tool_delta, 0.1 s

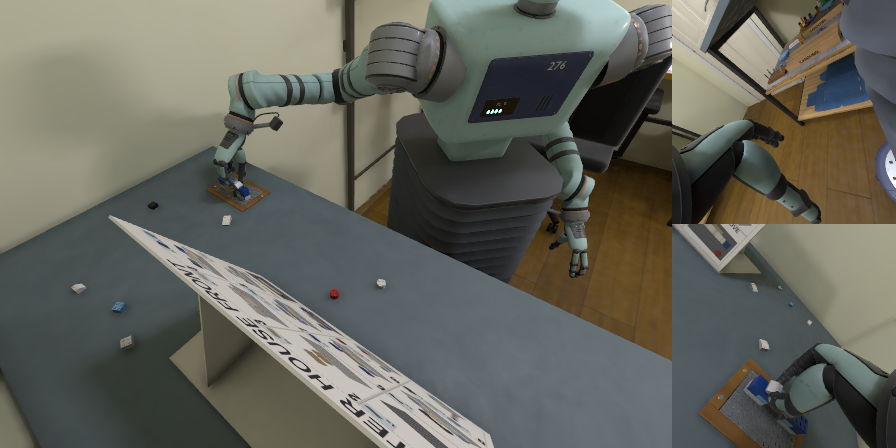R -250 440 627, 0 100 0, -64 0 -77, 4, tips 12 28 104, 13 51 105, 6 38 53. L 602 715 595, 0 100 1, -12 -1 99, 81, tips 13 10 103, 18 -89 104, 3 -90 105. Base. Camera 1286, -3 68 73, 100 4 0

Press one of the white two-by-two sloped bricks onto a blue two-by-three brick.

R497497500500500501496t501513496i502487495m500500500 L500500500 B500500500
